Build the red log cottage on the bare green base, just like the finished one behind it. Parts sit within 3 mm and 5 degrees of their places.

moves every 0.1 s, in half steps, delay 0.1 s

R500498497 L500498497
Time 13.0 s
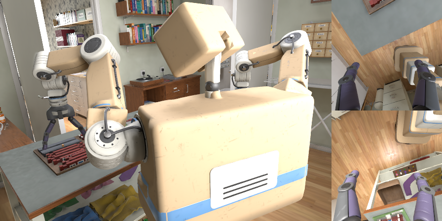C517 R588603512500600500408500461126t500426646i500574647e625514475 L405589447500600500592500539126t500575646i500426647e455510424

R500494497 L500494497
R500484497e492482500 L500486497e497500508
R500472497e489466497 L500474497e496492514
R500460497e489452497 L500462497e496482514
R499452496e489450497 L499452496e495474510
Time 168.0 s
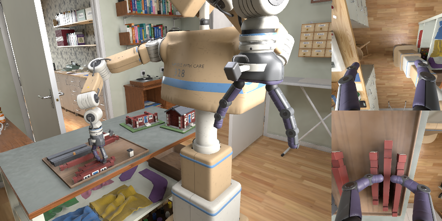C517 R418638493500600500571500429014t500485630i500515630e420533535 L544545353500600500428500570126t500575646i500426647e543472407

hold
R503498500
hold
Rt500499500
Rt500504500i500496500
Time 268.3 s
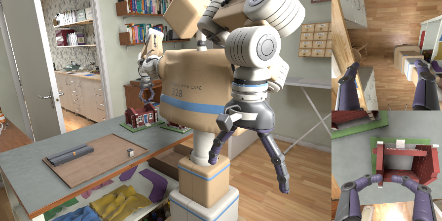C517 R463605641500600500420500440020t500482630i500518631e485499600 L540565350500600500428500570126t500575646i500426647e539492403

R456502448500476500500
R439502431500468500500
R433502423500462500500
R429504419500460500500
R429506419498460501500
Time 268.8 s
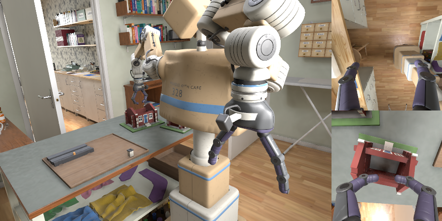C517 R450606628501600500436501423033t500475630i500524631e479495598 L540565350500600500428500570126t500575646i500426647e539492403

R429506419498462501500
R428508417498460501500
R428514417498460501500
R428520417498460501500
R429524419500462500500
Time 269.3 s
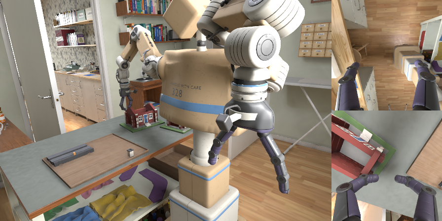C517 R430609606500600500467500406033t500475630i500524631e465495594 L540565350500600500428500570126t500575646i500426647e539492403

R428528417501460502500
R429528419498460501500
R428528417498460501500
R428528417498460501500
R428530417501460502500
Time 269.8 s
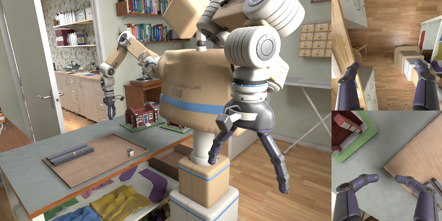C517 R411616585501600500503500400033t500475630i500524631e448503590 L540565350500600500428500570126t500575646i500426647e539492403

R428530417501460502500
R426528416500460503500
R432526422500464503500
R440522435500470503500
R450520443498472501500e469642466
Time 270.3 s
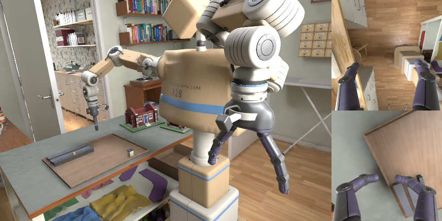C517 R391625563500600500537500407033t500475630i500524631e432524584 L540565350500600500428500570126t500575646i500426647e539492403

R458518447500474500500e469610448
R460514443500474500500e460562431
R458512447501476502500e464532429
R457514450500476503500e465522427
R455520446500474503500e463518413
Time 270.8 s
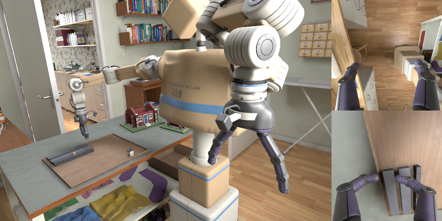C517 R379630549501600500557499418033t500475630i500524631e424547571 L540565350500600500428500570126t500575646i500426647e539492403

R455522449501476502500e468510399
R468518465503482503500
R483508483
R497502497500498503500
hold
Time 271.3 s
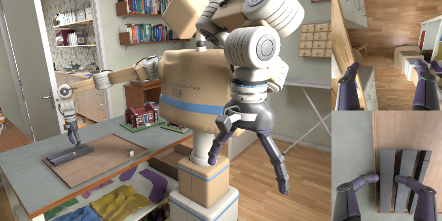C517 R369636539501600500571500429033t500475630i500524631e417549552 L540565350500600500428500570126t500575646i500426647e539492403

hold
hold
hold
hold
hold
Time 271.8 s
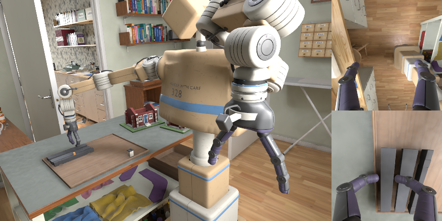C517 R369636539500600500571500430033t500475630i500524631e417549552 L540565350500600500428500570126t500575646i500426647e539492403

hold
hold
hold
R507496499
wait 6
R500498494t500498500i500501500
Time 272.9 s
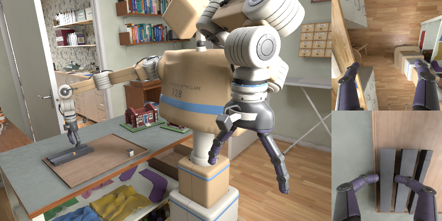C517 R369636539500600500571500429033t500475630i500524631e417549553 L540565350500600500428500570126t500575646i500426647e539492403

R495500488
R490502485t500499500
R493510480500500497500i500501500
R489508481500500500500
R487504488501500504500e500504438 Le504500499
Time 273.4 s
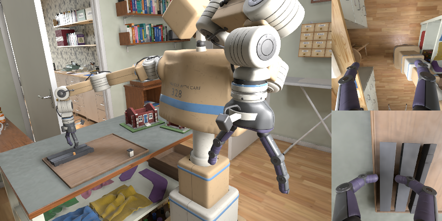C517 R367638536501600500571499429035t500474630i500525631e416550541 L540565350500600500428500570126t500575646i500426647e539492403

R496508498e504506465
R504506499
R510512502
R507502502500500500500
R507498502
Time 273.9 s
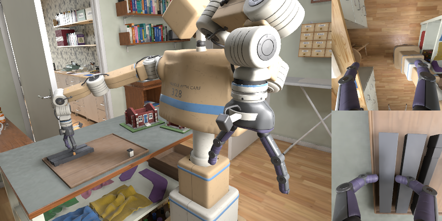C517 R365641534500600500571500429035t500474630i500525630e416551533 L540565350500600500428500570126t500575646i500426647e539491403

hold
hold
hold
Rt500505500i500496501
hold
Ri500496501
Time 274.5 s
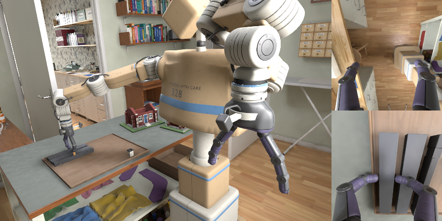C517 R365641534500600500571500430034t500475630i500525630e416551533 L540565350500600500428500570126t500575646i500426647e539491403

Rt500499500i500499500
Rt500501498i500495497
hold
Rt500503499i500495498
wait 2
Ri500496499
Rt500501500i500498500
Rt500499500i500501500
Rt500498500
R506494500e500496506
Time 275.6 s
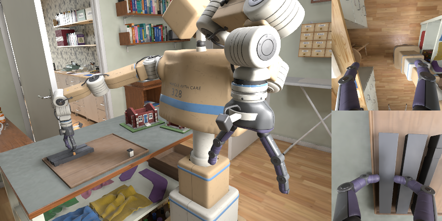C517 R365641534500600500571500430029t500477630i500522630e416551533 L540565350500600500428500570126t500575646i500426647e539491403

Ri500501500
hold
Ri500501500
Ri500501501
Ri500501501
Ri500501501
hold
R510494499
hold
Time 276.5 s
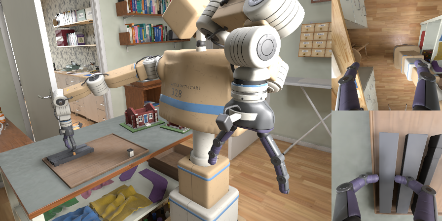C517 R365641534500600500571500430033t500475630i500524631e416551534 L540565350500600500428500570126t500575646i500426647e539491403

R508494501
hold
hold
Rt500505500i500495500
hold
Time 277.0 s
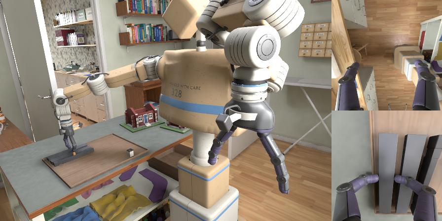C517 R365640534500600500571500430032t500475630i500524631e416550535 L540565350500600500428500570126t500575646i500426647e539491403

Ri500495500
Rt500499500i500498499
Rt500503498i500492496
Rt500507496i500487493
Rt500509496i500486493
Rt500510496i500485493
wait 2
R506488500
R510482502500502500500e500494506
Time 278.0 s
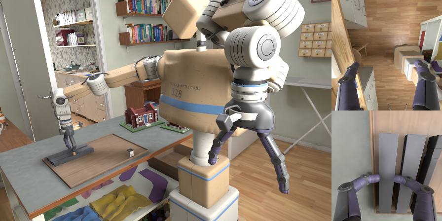C517 R365640534500600500571500430028t500478630i500522631e416550535 L540565350500600500428500570126t500575646i500426647e539491403

R519476507499508498500e498490538
R524468513499514498500e503490568
R524460519499518498500
R536460530496532498500
R557460546495554497500
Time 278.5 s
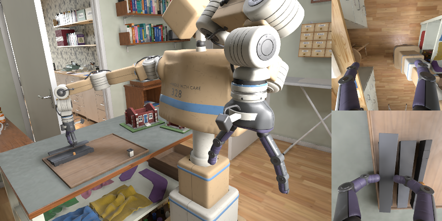C517 R368634537501600499565499424028t500477631i500521631e416548548 L540565350500600500428500570126t500575646i500426647e539491403

R573456564492570496500
R580454574490578498500
R584454575489582499500
R586454574487584497500
R589454574487584497500e587396581
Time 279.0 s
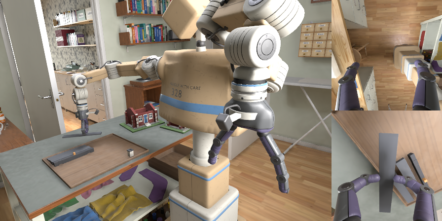C517 R384624553499600493510494401028t500477631i500521631e429536581 L540565350500600500428500570126t500575646i500426647e539491403

R589454574486584499500e596410568
R590456576486584502500e608426560
R590456576487586503500e618440553
R589458574490584503500
R586458574492584506500
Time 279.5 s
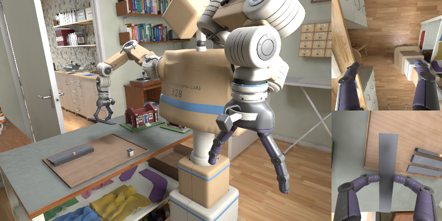C517 R406613572489599488440483422028t500477631i500521631e456513599 L540565350500600500428500570126t500575646i500426647e539491403

R571464560494570505500
R549476540495546504500
R526488522498524501500
R516492516498516501500
R516492516500516500500
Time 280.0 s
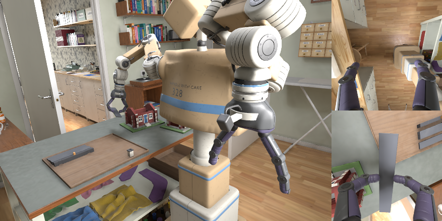C517 R420605585479597492410477464028t500477631i500521631e480507604 L540565350500600500428500570126t500575646i500426647e539491403

R520490515500516500500
R521490516500516503500
R520490515500516503500
R519492513500516503500e504464483
R517492514498516501500e461404447
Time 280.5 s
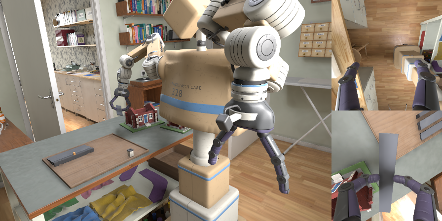C517 R425604590476597495406475478028t500477631i500521631e487506604 L540565350500600500428500570126t500575646i500426647e539491403

R528492524500528503500e420372411
R548492541500546506500t500510494e416394406
R562490552499560508500e445440434
R573494564501570510500e467476467
R583502574503582510500e467496486
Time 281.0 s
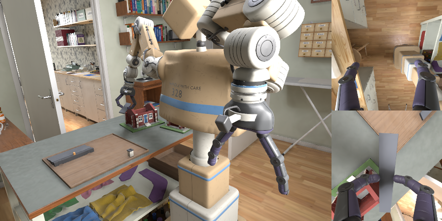C517 R433603598473596503404473509028t500478630i500521631e472483586 L540565350500600500428500570126t500575646i500426647e539492403

R584508575503584510500e456512495
R580510571505582509500e443526501
R565516558506568508500e445536509
R549524543507550505500
R531526524504530502500
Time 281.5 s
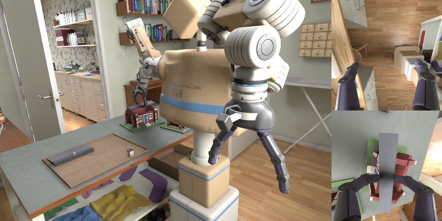C517 R453605616475593526435464567028t500478630i500522631e461486585 L540565350500600500428500570126t500575646i500426647e539491403

R513518510
R505508503
hold
hold
R502498499500500500500
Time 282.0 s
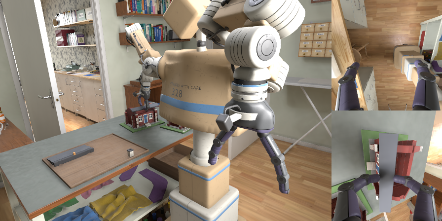C517 R457610620478593530445462575028t500478630i500522631e459491589 L540565350500600500428500570126t500575646i500426647e539492403

hold
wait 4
R500498500
hold
hold
hold
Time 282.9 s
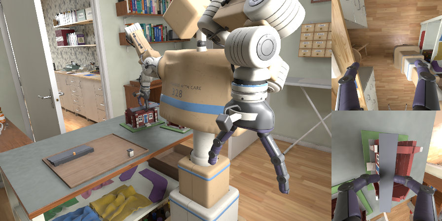C517 R456610620478593530445463575028t500478630i500522631e459491589 L540565350500600500428500570126t500575646i500426647e539492403

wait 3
R503500500
R503504500
R503510500
R503514500
R504512499500498503500
R504506499
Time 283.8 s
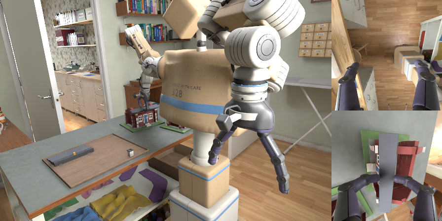C517 R456613620478593530445463575028t500478630i500522631e459494590 L540565350500600500428500570126t500575646i500426647e539492403

R504500502
hold
hold
Rt500508496i500489496
Rt500503499i500496499
Rt500499500i500501500
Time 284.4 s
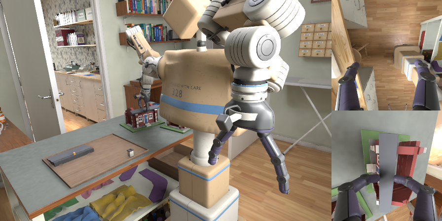C517 R456614620477592530445462574028t500478630i500522631e459495591 L540565350500600500428500570126t500575646i500426647e539492403

Rt500496500i500503500
Rt500495500i500505500
Ri500504500
hold
Ri500501499
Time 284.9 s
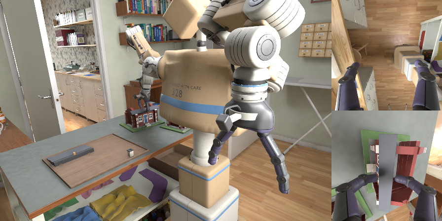C517 R456614620477592530445462574036t500473630i500526631e459495591 L540565350500600500428500570126t500575646i500426647e539492403

hold
Rt500501500
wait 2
R505500496
R506502495
R508502494
R506502495
R506500495
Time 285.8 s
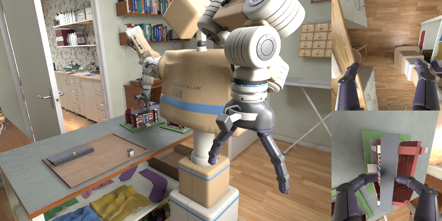C517 R457614619477592530445462574036t500474630i500526631e460495592 L540565350500600500428500570126t500575646i500426647e539492403

R505500496
hold
Ri500499500
R503496500
R503496503
hold
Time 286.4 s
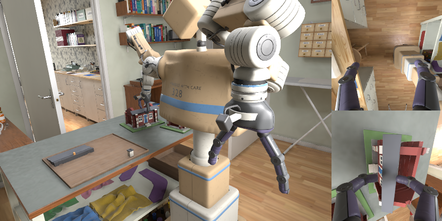C517 R457615618477592530445462574037t500474630i500527631e460496592 L540565350500600500428500570126t500575646i500426647e539492403

hold
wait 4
R504494499
R505490496
R506484485499496498500
R507480471496490495500
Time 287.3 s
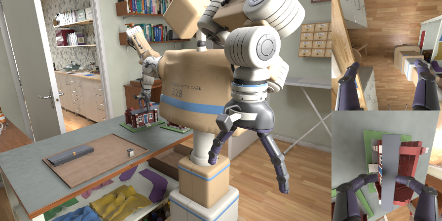C517 R457614618477593530445462574036t500474630i500526631e460495592 L540565350500600500428500570126t500575646i500426647e539492403

R508488444489478491500
R507498421486466486500
R502510407483454483500
R499522402483446480500
R491542403486438478500
